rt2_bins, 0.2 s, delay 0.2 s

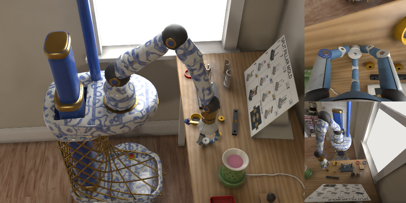R 435 -160 18, 0 0 -100, 68 73 0, 31, tips 0 -24 146, 20 11 146, -20 12 146. Base. Camera 179 -1242 1537, 1 66 -75, 100 -4 -2

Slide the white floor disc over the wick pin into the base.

0 128 128 131 128 128 128 226 128 128 128 128 128 128 128 128 128 128 128 128
